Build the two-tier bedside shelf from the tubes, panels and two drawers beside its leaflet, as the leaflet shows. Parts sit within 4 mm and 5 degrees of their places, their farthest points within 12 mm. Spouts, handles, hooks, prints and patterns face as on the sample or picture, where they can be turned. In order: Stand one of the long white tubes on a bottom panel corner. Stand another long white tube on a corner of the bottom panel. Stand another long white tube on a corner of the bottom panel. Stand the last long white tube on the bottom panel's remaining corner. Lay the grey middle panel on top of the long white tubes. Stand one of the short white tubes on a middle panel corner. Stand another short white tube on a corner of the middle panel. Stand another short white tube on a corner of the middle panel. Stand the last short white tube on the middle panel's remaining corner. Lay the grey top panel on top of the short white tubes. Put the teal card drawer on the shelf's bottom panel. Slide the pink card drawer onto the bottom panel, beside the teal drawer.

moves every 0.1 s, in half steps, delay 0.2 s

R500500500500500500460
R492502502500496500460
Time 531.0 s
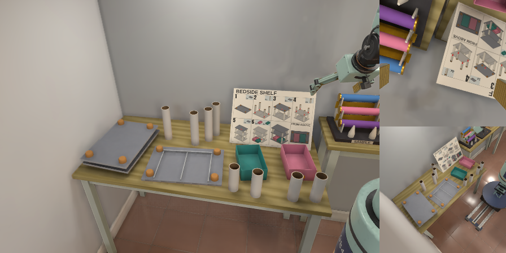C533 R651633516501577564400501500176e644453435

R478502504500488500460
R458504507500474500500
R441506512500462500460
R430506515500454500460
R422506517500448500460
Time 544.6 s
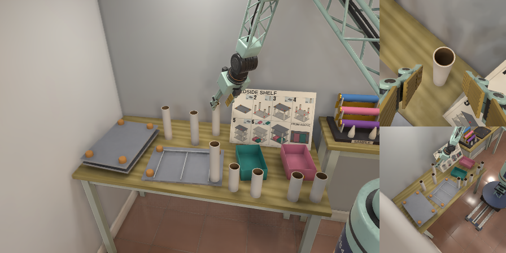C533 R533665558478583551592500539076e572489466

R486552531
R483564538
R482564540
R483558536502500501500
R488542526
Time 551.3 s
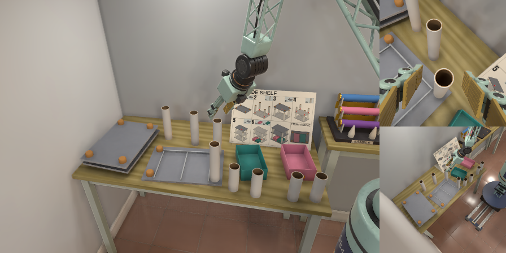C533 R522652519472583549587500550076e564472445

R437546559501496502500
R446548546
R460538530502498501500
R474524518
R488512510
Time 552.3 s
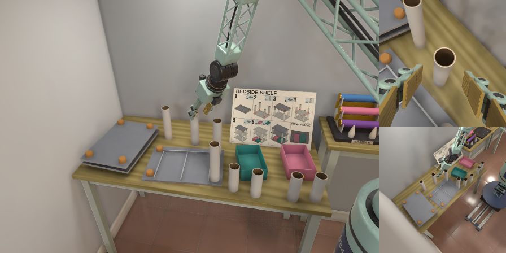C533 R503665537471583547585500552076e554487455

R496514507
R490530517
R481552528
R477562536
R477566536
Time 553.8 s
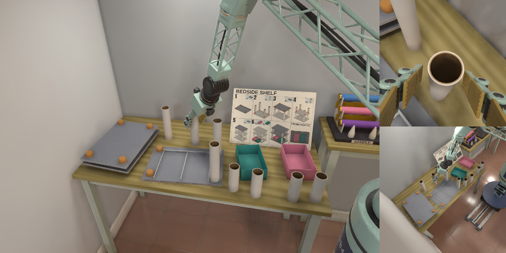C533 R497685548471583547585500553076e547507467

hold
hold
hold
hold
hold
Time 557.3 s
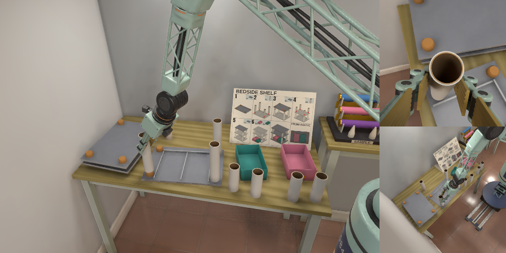C533 R441676486455583534561500579043e515497429

R500522500
R500530500
R500534500
R502530499
R502520499
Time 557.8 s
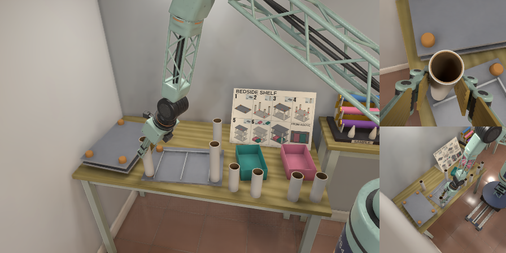C533 R441683485455583534561500579043e512502431

hold
hold
hold
R502504499499500498533
R502502499
R500500500
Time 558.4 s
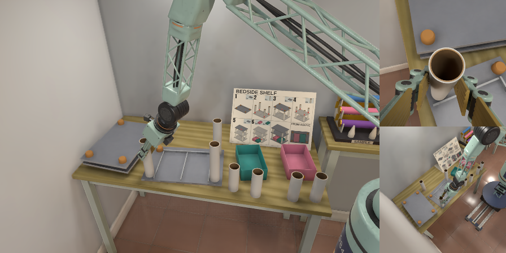C533 R441684485455583534561500579043e512503432

R500496500
R509482493
R519466486
R537444477
R557436474497502497500
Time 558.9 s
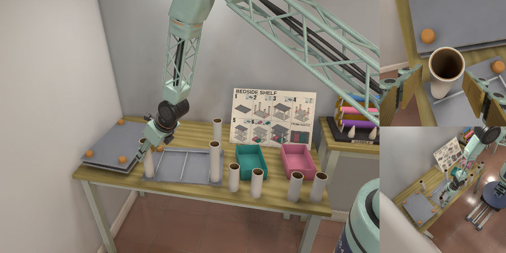C533 R443680484455583534561500579076e513500430

R581446484496504495500
R593468506494508493500
R580486549495512495500
R555494586497514497500
R530496610499514498500
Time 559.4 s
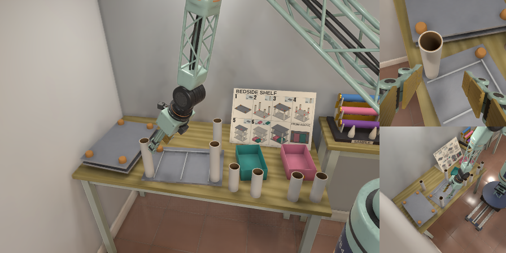C533 R462669484459584535565500576076e526486430

R517494616502514501500
R509492616505512503500
R505494615507512504500
R503496615507512504500
R501494618507510504500
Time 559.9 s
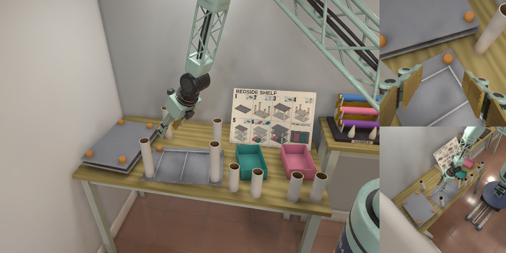C533 R467667517462583540574501568076e534490443

R501496616507510504500
R498496615507510504500
R497496602507508504500
R496500590507508504500
R497500565
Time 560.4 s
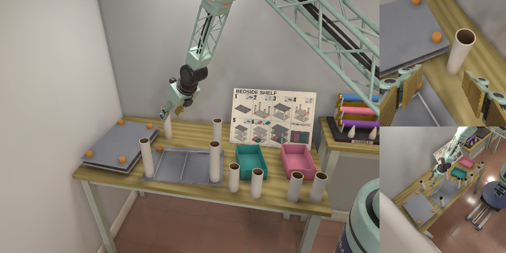C533 R467666546463581546578500562076e538498454

R497500542505504503500
R500500521
hold
hold
hold
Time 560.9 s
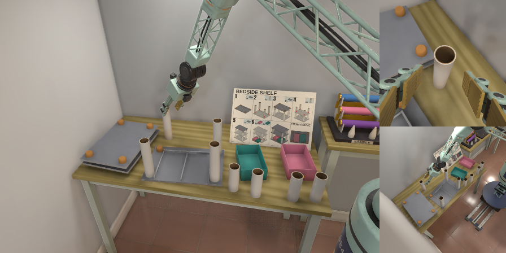C533 R467666553463579548580500560076e539502458

R494512508
R486528518
R477550529
R473562537
R471562539502500501500
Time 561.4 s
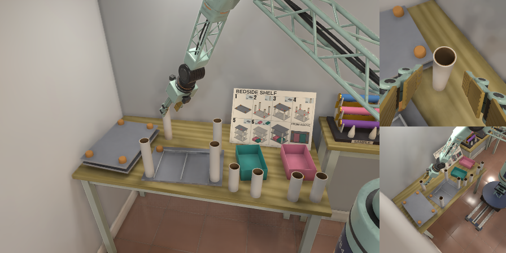C533 R464671557463579549580500560076e536508461

R474554534
R480540524
R488526516
R494512508
R499504502
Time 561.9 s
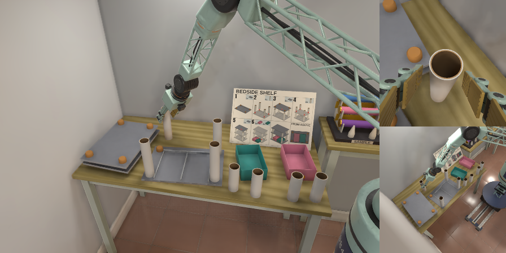C533 R458684565463579549580500560076e532523466

hold
hold
R500500500500500500466
hold
hold
hold
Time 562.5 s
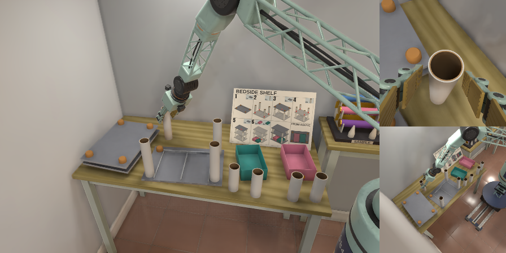C533 R458685565463579549580500560075e532524467

hold
hold
hold
hold
R500492500
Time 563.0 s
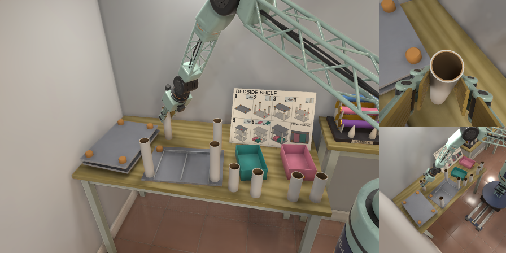C533 R458685565463579549580500560042e532524467

R500476500
R499452498
R498430494
R493422475500498500500
R486430448499494498500
R477450423499492498500
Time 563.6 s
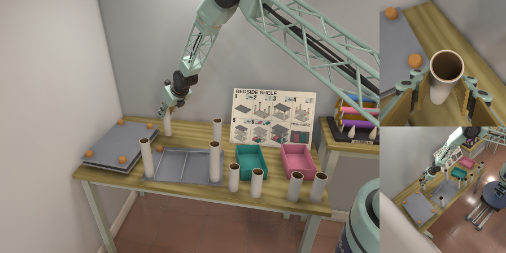C533 R458673564463578550580500560042e534513462

R474474412498492501500
R471492404498492501500
R471502404498490499500
R473516418498492499500
R483538447498494501500
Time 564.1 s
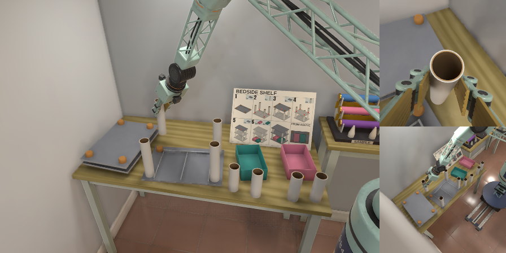C533 R452664543459578547576500565042e531501450

R490552470498496501500
R495542489
R499522496
R502510499
hold
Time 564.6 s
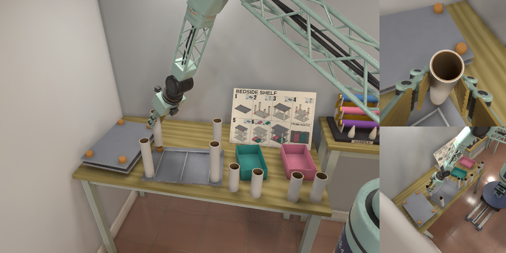C533 R448673532458578545573500568042e526506450

R500500500
hold
R500506500
R500514500
R500522500
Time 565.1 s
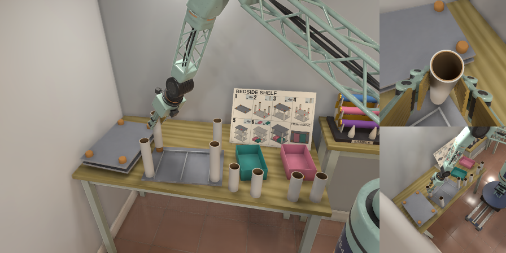C533 R448674532458579545573500568042e526506450

R500524500
R500524500
R500528500
R502534499
R502534499
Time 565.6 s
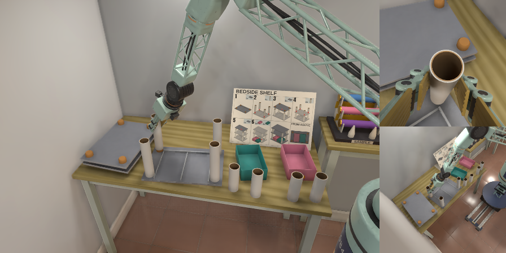C533 R448679532458579545573500568043e524511452

R502526499
hold
hold
hold
R499506502497500497500
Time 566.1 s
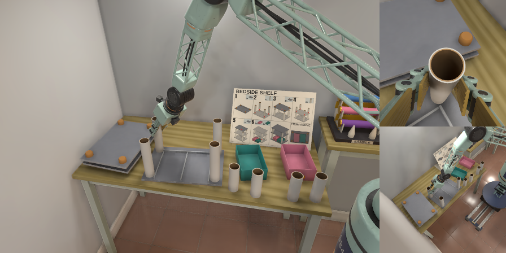C533 R448684532457578545573500568042e523514453

R495506505
R497504503497500497500
R500504500
hold
hold
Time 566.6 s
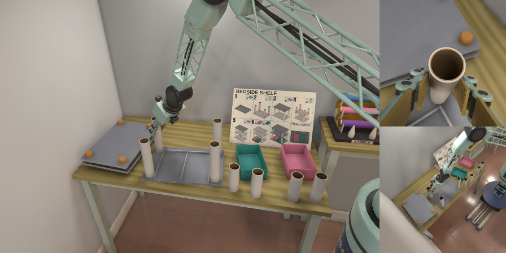C533 R448684533459580543573500569042e523514453

R500502500500500500522
hold
hold
R500498500
R506482492
R516466483
